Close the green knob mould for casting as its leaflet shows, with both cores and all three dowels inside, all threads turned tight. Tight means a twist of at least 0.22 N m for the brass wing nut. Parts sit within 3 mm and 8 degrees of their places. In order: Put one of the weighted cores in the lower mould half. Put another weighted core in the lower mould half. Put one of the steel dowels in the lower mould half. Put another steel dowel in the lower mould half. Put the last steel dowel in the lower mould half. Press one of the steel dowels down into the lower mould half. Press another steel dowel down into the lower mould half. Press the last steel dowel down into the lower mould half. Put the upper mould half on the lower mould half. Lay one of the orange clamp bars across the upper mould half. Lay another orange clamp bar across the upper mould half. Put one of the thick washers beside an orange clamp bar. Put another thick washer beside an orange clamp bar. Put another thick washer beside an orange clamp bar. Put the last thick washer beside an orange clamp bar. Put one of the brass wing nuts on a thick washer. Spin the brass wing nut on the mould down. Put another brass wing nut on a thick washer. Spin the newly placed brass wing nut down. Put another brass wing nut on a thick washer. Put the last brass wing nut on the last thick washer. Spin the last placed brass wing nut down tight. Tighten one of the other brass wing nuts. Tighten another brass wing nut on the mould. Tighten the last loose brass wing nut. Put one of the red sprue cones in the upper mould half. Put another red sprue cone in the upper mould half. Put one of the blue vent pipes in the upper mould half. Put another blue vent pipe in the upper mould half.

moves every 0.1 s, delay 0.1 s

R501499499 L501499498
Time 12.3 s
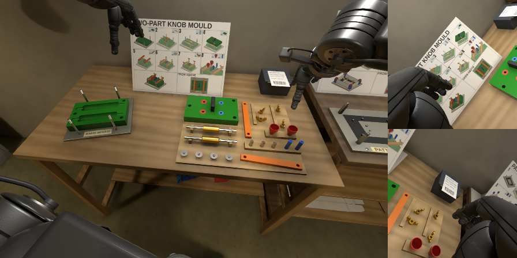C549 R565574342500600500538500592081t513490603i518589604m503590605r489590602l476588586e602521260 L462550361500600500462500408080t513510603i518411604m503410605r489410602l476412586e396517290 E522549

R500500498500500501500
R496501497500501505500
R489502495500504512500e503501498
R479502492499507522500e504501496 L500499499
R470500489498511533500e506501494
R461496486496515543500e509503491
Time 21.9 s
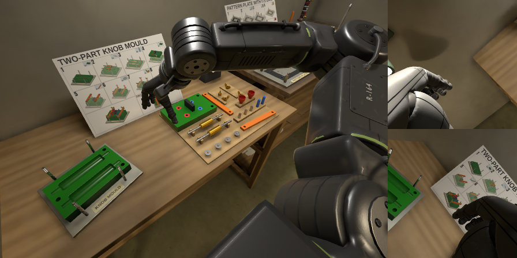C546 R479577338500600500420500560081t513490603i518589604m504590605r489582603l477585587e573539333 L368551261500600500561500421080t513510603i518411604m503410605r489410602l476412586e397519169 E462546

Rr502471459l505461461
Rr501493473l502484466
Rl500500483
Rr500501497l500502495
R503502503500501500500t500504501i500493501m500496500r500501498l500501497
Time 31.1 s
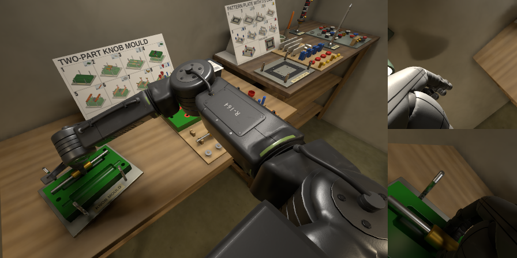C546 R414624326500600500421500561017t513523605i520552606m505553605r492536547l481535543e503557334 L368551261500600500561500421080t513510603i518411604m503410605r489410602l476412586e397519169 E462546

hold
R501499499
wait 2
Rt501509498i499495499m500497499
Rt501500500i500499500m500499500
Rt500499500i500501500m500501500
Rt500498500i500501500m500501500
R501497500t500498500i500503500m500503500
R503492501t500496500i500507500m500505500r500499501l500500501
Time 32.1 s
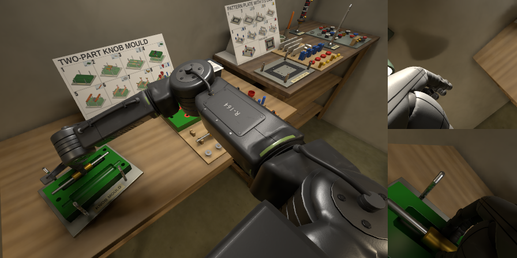C546 R414624326500600500421500561019t513522605i521553606m505554605r492536547l481535543e503557334 L368551261500600500561500421080t513510603i518411604m503410605r489410602l476412586e397519169 E462546

R511480504500501501500t500491500i500511500m500510500r500499503l500499503
R523470509500502501500t500489500i499513499m500512500r500498506l501497504
R543471518500504501500t500492500l500499503e540479517
R561479526501504501500r500500502e556483520
R573490531501505500500i500501500r500500502l500500501e570487520
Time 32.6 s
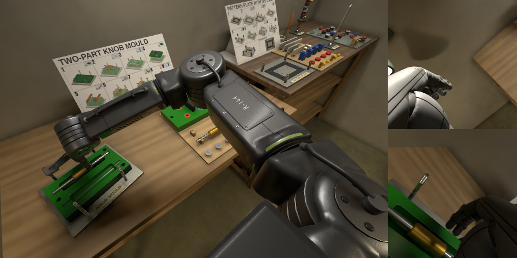C546 R420617329499600500422499563044t513511605i520568605m505567606r492534552l482533546e510553337 L368551261500600500561500421080t513510603i518411604m503410605r489410602l476412586e397519169 E462546

R578495532500504500500r500500503l501499503e577495516
R578498533500505500500e577497509
R578499532500504500500e582500503
R578500532501505500500e582502496
R579499533501504500500e582502488
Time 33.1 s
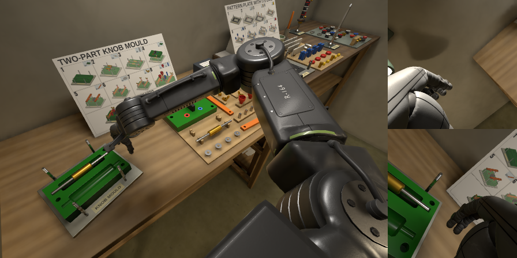C546 R451614342497600501427497568047t513509605i520569605m505568606r492534555l482532549e541549342 L368551261500600500561500421080t513510603i518411604m503410605r489410602l476412586e397519169 E462546

R579500533501505500500
R579500533500504500500
R578499532500505500500
R578499533500505500500
R578499532501505500500
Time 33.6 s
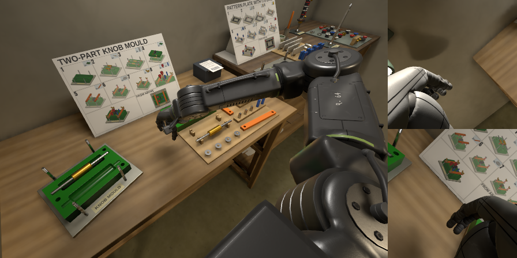C546 R483613356496600502431496572047t513509605i520569605m505568606r492534555l482532549e574552334 L368551261500600500561500421080t513510603i518411604m503410605r489410602l476412586e397519169 E462546

R576500532501504500500
R571503529501504500500
R562508525501504500500
R546515518501505500500
R531520512501505500500
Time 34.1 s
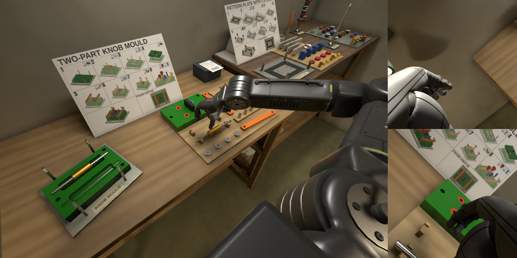C546 R513614369496600504436494576047t513509605i520569605m505568606r492534555l482532549e597558316 L367551261500600500561500421080t513510603i518411604m503410605r489410602l476412586e396519169 E462546

R516516506
hold
hold
hold
hold
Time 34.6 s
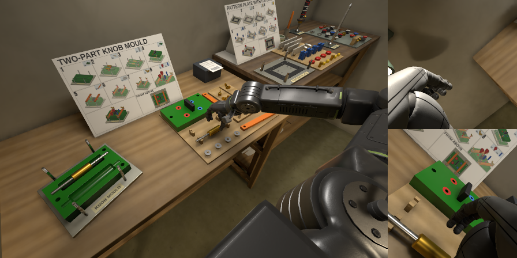C546 R521620372496600505439494579047t513509605i520569605m505568606r492534555l482532549e600559313 L367551261500600500561500421080t513510603i518411604m503410605r489410602l476412586e397518169 E462546

R500500499
R500501499t500503500i500497500m500497500
R500509499t500505500i500495500m500495500
R499516499501500499500i500495500m500495500
R499521499t500505500i500495500m500494500
R499519500t500504500i500495500m500494500
R500516499t499504500i500495500m500494500
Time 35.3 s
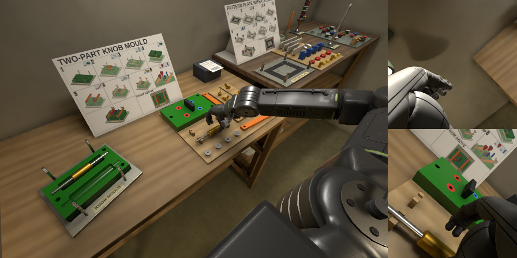C546 R521624372497600505439494579036t513514605i520563605m505563606r492534555l482532549e598559314 L367551261500600500561500421080t513510603i518411604m503410605r489410602l476412586e396518169 E462546

R501511499t499505500i500495500m500494500
R501506499t500505500i500495500m500494500
Rt500505500i500495500m500494500
Rt500506500i500495500m500494500
Rt500505500i500495500m500500499
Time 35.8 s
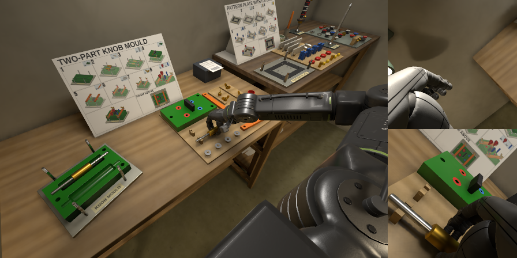C546 R521629372497600505439494579021t513521605i520555605m505554606r492534555l482532549e597559316 L367551261500600500561500421080t513510603i518411604m503410605r489410602l476412586e397518169 E462546

Rt500503499i500498499m500496498
Rt501510497i499496498m500493497r500500499l500501499
Rt501516495i499493497m499490496r500500497l500500498
Rt502518494i499491497m499489496l501500498
Rl501500498
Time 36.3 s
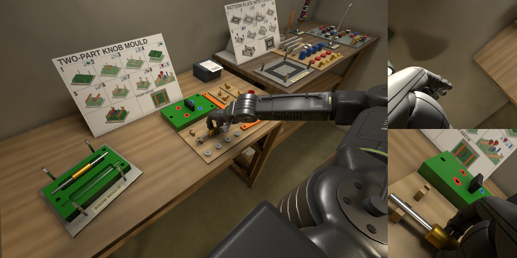C546 R521629372497600505439494579017t513523605i520553605m506553606r492534555l482533549e597559316 L367551261500600500561500421080t513510603i518411604m503410605r489410602l476412586e397518169 E462546

Rr500500498l501500498
Rr500500498l500500498
Rr500500498l500500498
R499498499
Rr499500498l500501498
hold
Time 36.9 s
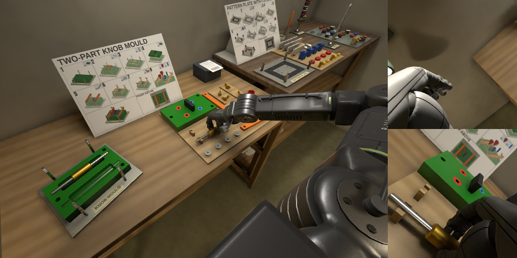C546 R521629372497600505439494579016t513524604i520553605m505553606r492534550l483533545e597559316 L367551261500600500561500421080t513510603i518411604m503410605r489410602l476412586e397518169 E462546

hold
R500484498r500501498l500501499
R497469496500499500500
R484457489500498500500
R468454479499496499500
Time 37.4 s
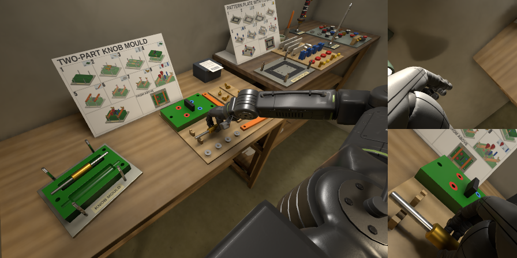C546 R520624371497600505439494579016t513524604i520553605m505552606r492535547l482534543e598559315 L367551261500600500561500421080t513510603i518411604m503410605r489410602l476412586e397518169 E462546

R450463470499495499500
R440475464499495499500e469489532
R434486461499496500500e458484538 Le500498500
R433491460499496500500e450482540
R433493460500496500500e441482540
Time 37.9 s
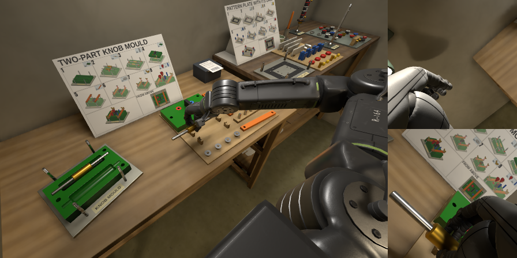C546 R498612359498600504434496575016t513524604i520553605m505552606r492535547l482535543e590556323 L367552261500600500561500421080t513510603i518411604m503410605r489410602l476412586e397519169 E462546

R434493459500495499500e435482537
R433492459499495500500e429484532
R433493459499495500500e424486526
R433492459499496500500e422489520
R433492459499496500500e422490514
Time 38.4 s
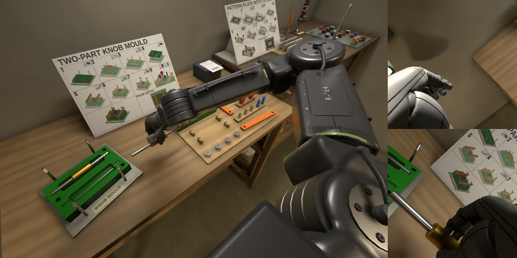C546 R473610344499600503430497571016t513524604i520553605m505552606r492535547l482535543e563548338 L368551261500600500561500421080t513510603i518411604m503410605r489410602l476412586e397518169 E462546

R433492459499495500500e419491506
R434493459499495500500e420493499
R434494460500495500500e423496493
R436498461500495500500t500517495r500501499l500501500e427501488
R444509466499495500500e437508486
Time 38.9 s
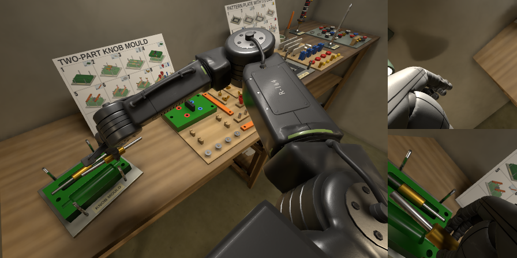C546 R442607326500600502425499566016t513524604i520553605m505552606r492535547l482535543e530545341 L368551261500600500561500421080t513510603i518411604m503410605r489410602l476412586e397518169 E462546

R456521472499496500500e449514486
R473528483499496500500e467517490
R486529491500496500500
R496520498
R500511500500498501500
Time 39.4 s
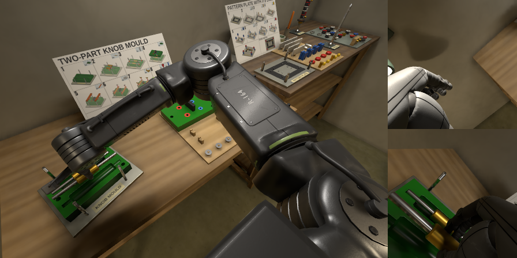C546 R426616317501600501421500561016t513523604i520553605m505552606r492536547l482535543e510549337 L368551261500600500561500421080t513510603i518411604m503410605r489410602l476412586e398518169 E462546

hold
hold
hold
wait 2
R503498501
hold
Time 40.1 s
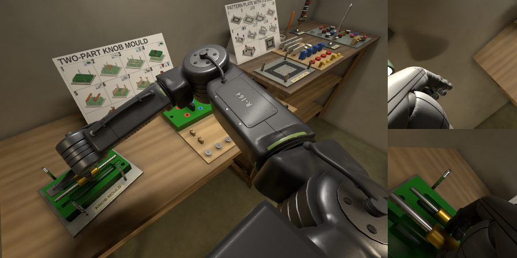C546 R426618317500600501420500560016t512523604i520553605m505552606r492536547l482535543e509551337 L368551261500600500561500421080t513510603i518411604m503410605r489410602l476412586e397518169 E462546

hold
R502499500
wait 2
R501504500501500499500
R501509500501500498500
R501513500
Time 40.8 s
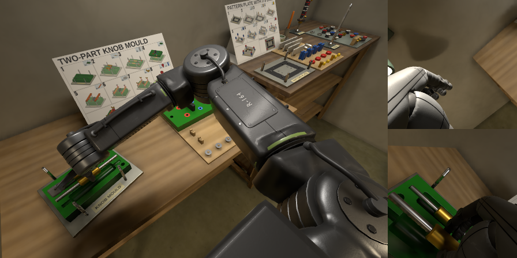C546 R426618317500600501420500560016t512523604i520553605m505552606r492536547l482535543e510551337 L368551261500600500561500421080t513510603i518411604m503410605r489410602l476412586e397518169 E462546

R501513500501499499500
R501511500
R501508500
hold
hold
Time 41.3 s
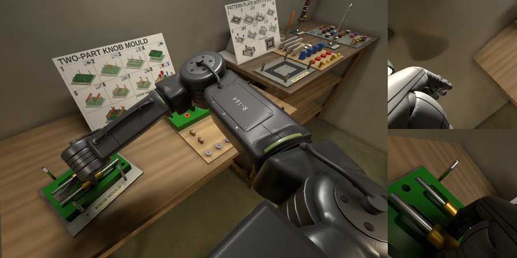C546 R426624317502600502420501559016t512523604i520553605m505552606r492536547l482535543e508554336 L368551261500600500561500421080t513510603i518411604m503410605r489410602l476412586e397518169 E462546

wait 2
R501500500t501513496i499494498m500492496
Rt500505499i499498500m500497499
Rt500499500i500501500m500501500
R502499500t500499500i500501500
R502497499t500498500i500502500m500501500
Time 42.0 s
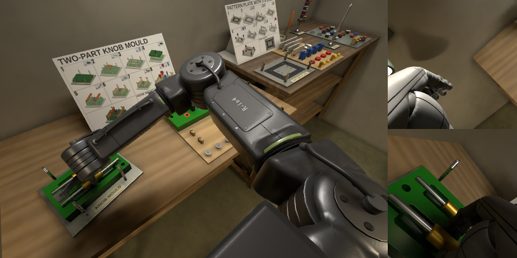C546 R426624317502600502420501559018t512523604i520553605m506553606r492536547l482535543e508555336 L368551261500600500561500421080t513510603i518411604m503410605r489410602l476412586e397518169 E462546

R502492500t500497500i500502500m500502500
R504477501500502501500t500495500i500506500m500507500r500500501l500500501
R509462505500504501500t500493500i500508500m500509499r500498505l501497503e510477503
R523454514500506500500t500495500r500499504l500499503e526470508
R539456524500507500500r500498504l500499505e543471512
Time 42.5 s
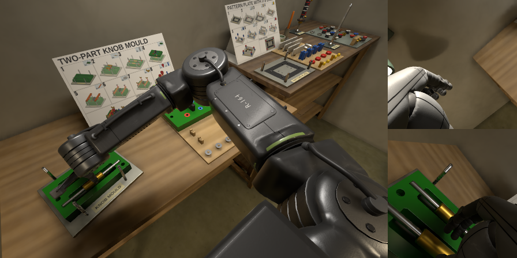C546 R427618318502600502421500561030t512517604i520560605m505560606r492535548l482535544e510552337 L368551261500600500561500421080t513510603i518411604m503410605r489410602l476412586e397518169 E462546

R555471533499507500500r500500504l500499504e559481514
R564486539499507500500r500500504
R569497542499507500500l500500501
R570501543500507500500l501500501
R570502542500507500500e576505497
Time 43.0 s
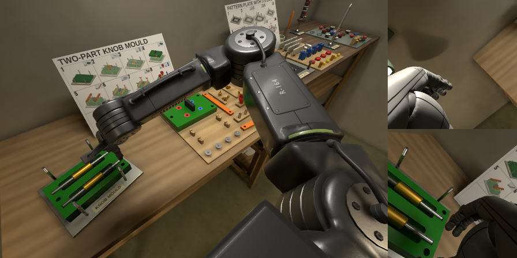C546 R445607329501600501426500568036t512515604i520563605m505564605r492534554l482533549e533544342 L368551261500600500561500421080t513510603i518411604m503410605r489410602l476412586e397518169 E462546

R570503542500508499500
R570503542500508499500
R570502542500508499500
R570502542500507500500
R569502542500507500500
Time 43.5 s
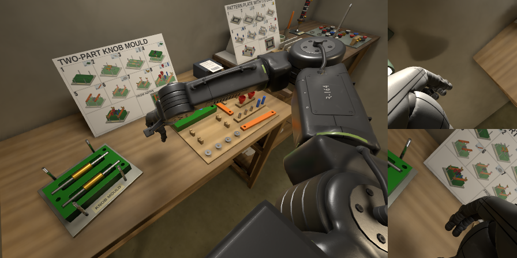C546 R473608347501600501434500575036t512515604i520563605m505564605r492534555l483533550e566548338 L368551261500600500561500421080t513510603i518411604m503410605r489410602l476412586e397518169 E462546

R569502542500507500500
R568502542500507500500
R568502541500507500500
R568502541500508500500
R569502541500508500500
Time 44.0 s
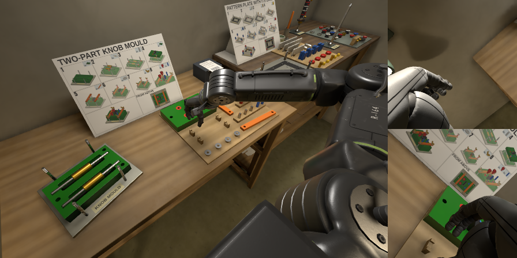C546 R505609366500600500443500582036t512515604i520563605m505564605r492534555l483533550e590555324 L367551261500600500561500421080t513510603i518411604m503410605r489410602l476412586e397518169 E462546

R569502542500508500500
R568502542501507500500e517510477
R567503541501507499500
R561507537501507500500
R552513531500508500500
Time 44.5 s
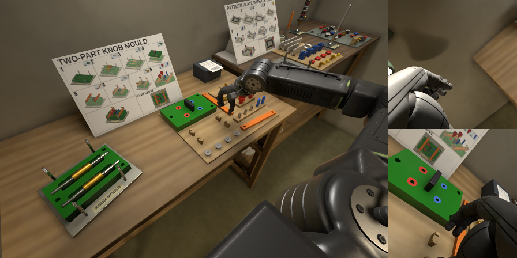C546 R533610384500600500452500588036t512515604i520563605m505564605r492534555l483533550e600559312 L367551261500600500561500421080t513510603i518411604m503410605r489410602l476412586e397518169 E462546

R537519522500508500500
R523522513500507499500
R511517506
hold
R501502500501501500500
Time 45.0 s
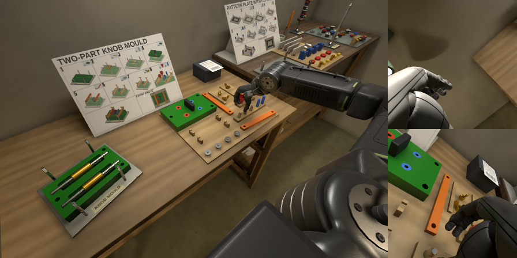C546 R549617393500600500461500592036t512515604i520563605m505564605r492534555l483533550e601559311 L367551261500600500561500421080t513510603i518411604m503410605r489410602l476412586e397518169 E462546

R500500499
hold
hold
hold
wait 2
R498499498
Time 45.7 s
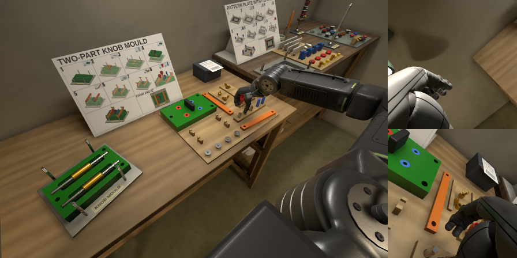C546 R549618393500600500462500592036t512515604i520563605m505564605r492534555l483533550e601559311 L367551261500600500561500421080t513510603i518411604m503410605r489410602l476412586e397518169 E462546

hold
hold
hold
hold
R501507499t501505500i500495500m500495500
R501515498499500500500
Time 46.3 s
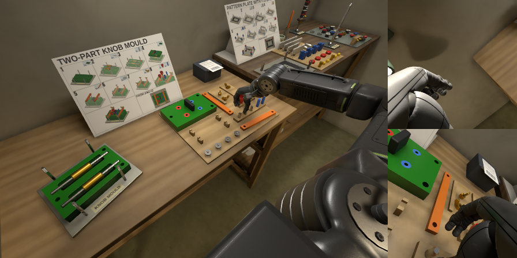C546 R549618393500600500462500592036t512515604i520563605m505564605r492534555l483533550e601559312 L367551261500600500561500421080t513510603i518411604m503410605r489410602l476412586e397518169 E462546

R502520498t500505500i500495500m500495500
R501519499t500504500i500495500m500495500
R501515499t500504500i500495500m500495500
R500510499t500504500i500495500m500495500
R500505499501499500500t500505500i500495500m500495500
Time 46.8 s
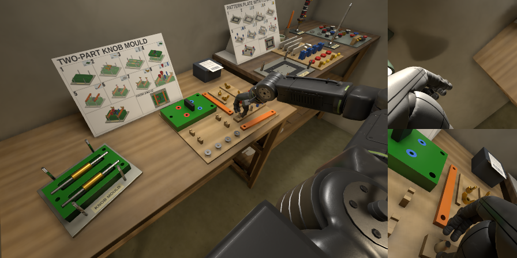C546 R549625393500600499462501592022t513521605i520555605m505556605r492534555l483533550e599559313 L367551261500600500561500421080t513510603i518411604m503410605r489410602l476412586e397518169 E462546

Rt500504500i500495500m500495500
Rt500505500i500495500m500495500
Rt500505500i500495500m500495500
Rt500505500i500494500m500495500
Rt500501500i500494500m500499500
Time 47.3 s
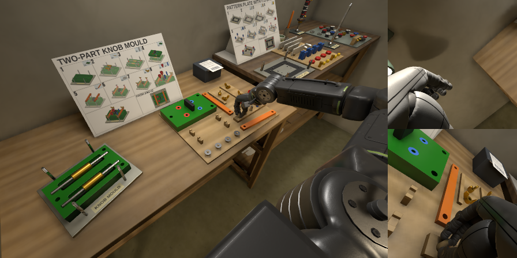C546 R549626393500600500461500592007t513528605i520547606m506548606r492534555l483533550e599559313 L367551261500600500561500421080t513510603i518411604m503410605r489410602l476412586e397518169 E462546

Rt500504499i499498499m500498499
Rt501510497i498498498m499496498r500500499l500500499
R500492499m499495498r500500497l500500498
R500477499i499498498
R489464495500499500500i499496498l501500498
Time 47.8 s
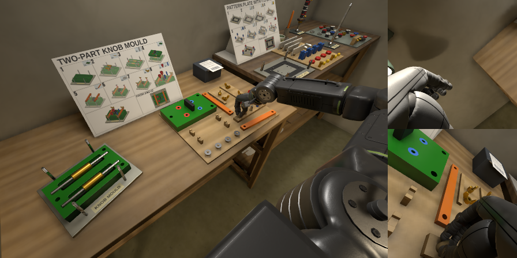C546 R549625393500600500461500592005t513530605i520546606m505547606r492534553l482533548e599559313 L367551261500600500561500421080t513510603i518411604m503410605r489410602l476412586e397518169 E462546

R470459488500497500500t500507497r500500498l501500498
R449466480500496500500m500496497r500500498
R434478474500496500500t500509497i499495498m500495497r500500498l500500498
R427489471500496500500t500510497r500500498l500500498
R425495470500496500500t500511497i499494498m500494498r500500498e471489530
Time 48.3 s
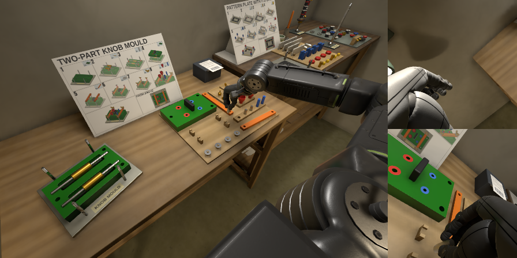C546 R532612387500600500457500590004t513530604i519546605m505547605r492534550l483533546e598558315 L367551261500600500561500421080t513510603i518411604m503410605r489410602l476412586e397518169 E462546

R424496470500496500500r500501498l500501499e465485534 Le500497500
R424496470500496500500t499511496m500494497l500501499e459483535
R424496471500496500500e451483536
R425496471500496500500e447485534
R424497470500496501500r499501499l500501499e440486532
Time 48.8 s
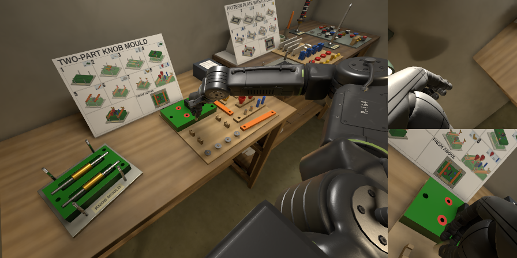C546 R500611375501600500452500588004t513530604i520546605m505547605r492535548l482534544e584553328 L367551261500600500561500421080t513510603i518411604m503410605r489410602l476412586e397518169 E462546

R424497470500496501500e437486528
R424497470500496501500e432488524
R425497470500496501500e429492519
R425497470500495501500e426492513
R425497470500496501500
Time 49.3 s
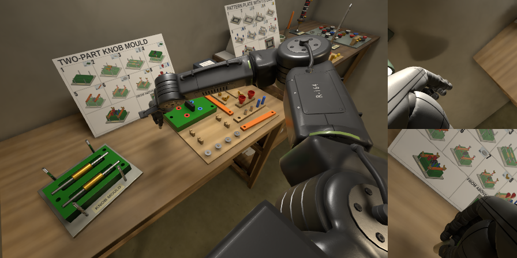C546 R468611363501600500447500585004t513530604i520546605m505547605r491536547l482535543e557548340 L368551261500600500561500421080t513510603i518411604m503410605r489410602l476412586e397518169 E462546

R425496470500496500500
R425496470500496500500
R429499472500496501500e429503491
R435504474500496501500e435504487
R448510480500496501500e448509487
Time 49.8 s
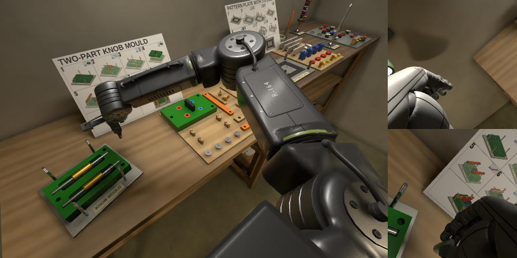C546 R437610351501600500442501582004t513530604i520546605m505547605r491536547l482535543e526546341 L368551261500600500561500421080t513510603i518411604m503410605r489410602l476412586e397518169 E462546

R464516486501495501500e464513490
R480518492
hold
hold
hold
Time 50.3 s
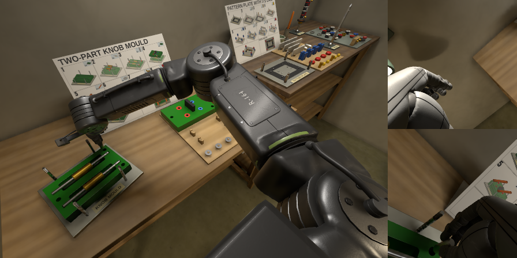C546 R424616346501600501439500579004t513530604i520546605m505547605r491536547l482535543e511550337 L368551261500600500561500421080t513510603i518411604m503410605r489410602l476412586e398518169 E462546

hold
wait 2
R502500501
R503500501
Rt499510497r500501499
hold
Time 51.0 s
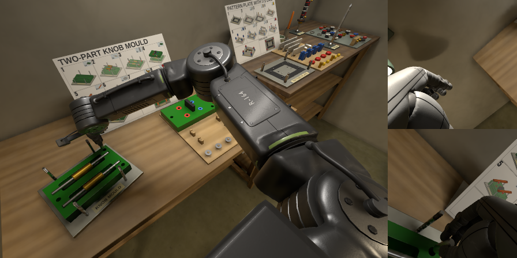C546 R424616347500600501439500579004t513530604i520546605m505547605r491536547l482535543e511550337 L368551261500600500561500421080t513510603i518411604m503410605r489410602l476412586e397518169 E462546

hold
R501501500503500502500
R501503499505500503500
R501506499505500503500
R501509499
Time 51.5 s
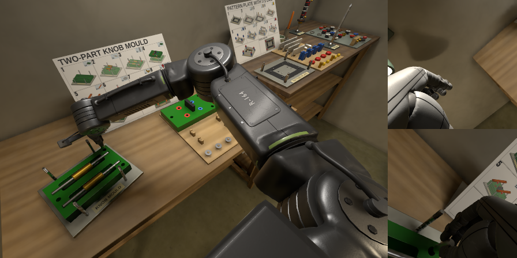C546 R424616347500600502439498579004t512530604i520545605m505547605r491536547l482535543e512551337 L368551261500600500561500421080t513510603i518411604m503410605r489410602l476412586e397518169 E462546

R501510499
R501510499
R502507500
R502505500
R502503500
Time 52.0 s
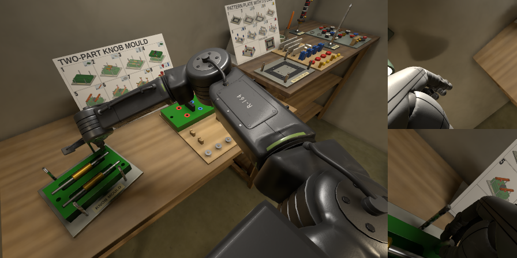C546 R424621347498600506439494579004t512530604i520545605m505547605r491536547l482535543e511553337 L368551261500600500561500421080t513510603i518411604m503410605r489410602l476412586e397518169 E462546

hold
hold
R501500500t500508497i499497498m500496498
R502499500t500503499i500499499m500499499
R502498500t500499500i500501500m500501500
Rt500499500i500501500m500501500
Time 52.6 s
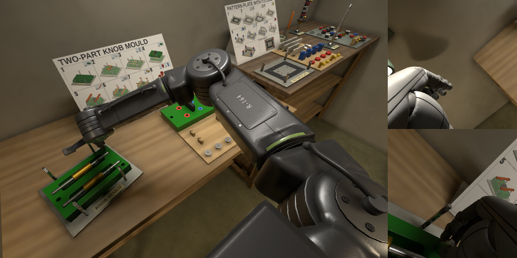C546 R424621347497600506439494579005t512529604i520545605m505547605r491536547l482535543e511554338 L368551261500600500561500421080t513510603i518411604m503410605r489410602l476412586e397518169 E462546

R501496500t500498500i500502500m500502500
R502491499t500498500i500502500m500502500
R503474500t500495500i500507500m500506500r500499501l500500501e502484500
R507459502t500490500i500513500m500511500l501498502e511476502
R526455511t500489500i500514500m500512500r500498505l500498504e530472507
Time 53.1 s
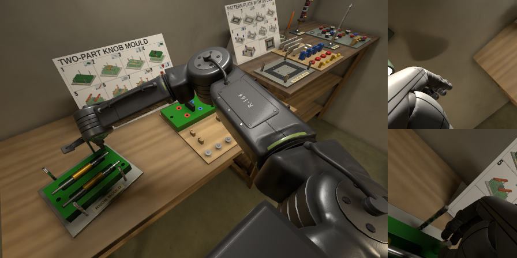C546 R424618347498600506439494579012t512526604i520549605m505551605r491536547l482535543e512552338 L368551261500600500561500421080t513510603i518411604m503410605r489410602l476412586e397518169 E462546

R549464519m500509500r500499503l500499503e552479512
R569480527499500499500r500499506e569487513
R578493531l501500501e577496510
R581501532t501500500l501500501e578501504
R582504532499500499500l500500501
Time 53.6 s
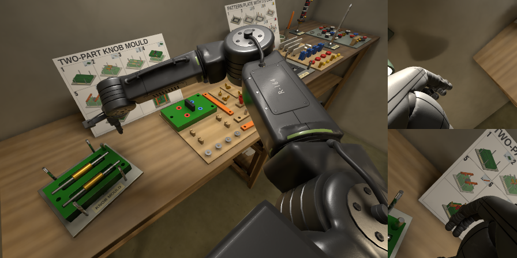C546 R440605353497600506439494579036t512515604i520563605m505563605r492534553l482533547e533544342 L368551261500600500561500421080t513510603i518411604m503410605r489410602l476412586e397518169 E462546

R582505531499500499500r500500501l500500501
R582505531498500499500l500500501
R581505531l500500501e573512479
R581504532l500500501e567511474
R581505531499500499500l500500501
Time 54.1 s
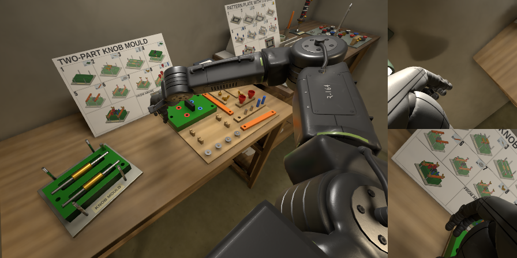C546 R477606367498600504438496579036t513515604i520563605m505564605r492534555l482533548e566547337 L368551261500600500561500421080t513510603i518411604m503410605r489410602l476412586e397518169 E462546

R580504531l501500501
R580504531499500499500
R580504531
R580504531499500499500
R580504531
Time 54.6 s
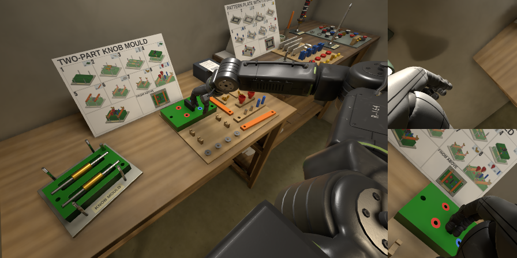C546 R510608381498600502438497579036t513515604i520563605m505564605r492534556l482533550e590554324 L368551261500600500561500421080t513510603i518411604m503410605r489410602l476412586e397518169 E462546

R580504531
R578504531500500499500
R573508528
R564512525499500498500
R549518518
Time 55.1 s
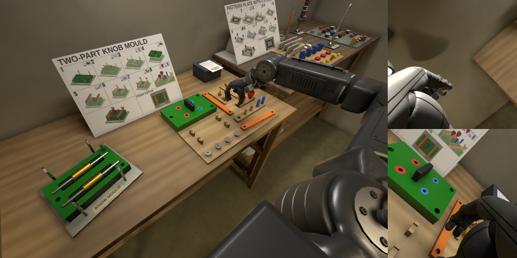C546 R543611394499600501438499579036t513515604i520563605m505564605r492534556l482533550e599559314 L367551261500600500561500421080t513510603i518411604m503410605r489410602l476412586e397518169 E462546

R532521512
R516517506
hold
hold
hold
